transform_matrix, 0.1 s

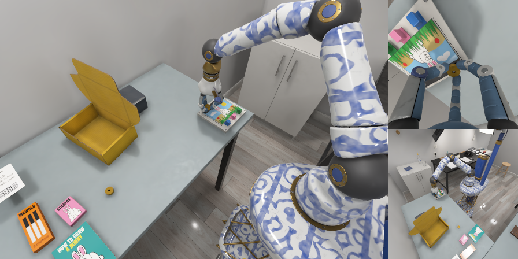R 533 -185 50, 0 0 -100, 95 31 0, 20, tips 0 -17 146, 18 5 146, -11 15 145. Base. Camera 256 359 651, 33 -53 -78, -84 -55 2
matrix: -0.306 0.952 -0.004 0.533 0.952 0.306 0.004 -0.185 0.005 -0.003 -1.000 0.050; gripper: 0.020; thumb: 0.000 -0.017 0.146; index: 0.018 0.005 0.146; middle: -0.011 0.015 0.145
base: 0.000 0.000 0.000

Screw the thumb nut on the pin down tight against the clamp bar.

matrix: -0.031 0.999 -0.003 0.532 0.999 0.032 0.005 -0.184 0.005 -0.003 -1.000 0.051; gripper: 0.004; thumb: 0.000 0.002 0.136; index: -0.011 -0.002 0.130; middle: 0.005 -0.009 0.131
